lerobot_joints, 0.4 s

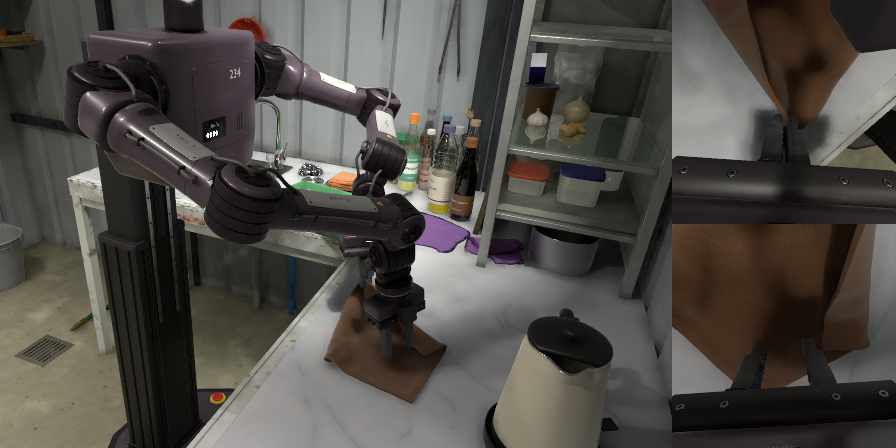R joints 71 8 -95 66 -68 -18 -5, 527 10 39, 13 6 -99, 50 86 11, 38. L joints 67 42 -88 110 -80 -23 103, 403 135 83, 6 -3 -100, -78 -62 -3, 3. Torso joints 773. Camera 756 -798 676, -38 82 -42, 90 44 5
{"right_j1.pos": 71.0, "right_j2.pos": 8.5, "right_j3.pos": -94.8, "right_j4.pos": 66.1, "right_j5.pos": -68.0, "right_j6.pos": -18.3, "right_j7.pos": -4.7, "right_grip.pos": 35, "left_j1.pos": 66.8, "left_j2.pos": 42.0, "left_j3.pos": -87.6, "left_j4.pos": 109.9, "left_j5.pos": -79.9, "left_j6.pos": -23.4, "left_j7.pos": 103.3, "left_grip.pos": 2, "t1.pos": 773.3}

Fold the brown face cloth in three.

{"right_j1.pos": 71.0, "right_j2.pos": 8.8, "right_j3.pos": -94.8, "right_j4.pos": 66.3, "right_j5.pos": -68.1, "right_j6.pos": -18.3, "right_j7.pos": -4.7, "right_grip.pos": 35, "left_j1.pos": 66.8, "left_j2.pos": 41.8, "left_j3.pos": -87.5, "left_j4.pos": 109.6, "left_j5.pos": -79.8, "left_j6.pos": -23.2, "left_j7.pos": 103.0, "left_grip.pos": 0, "t1.pos": 773.3}
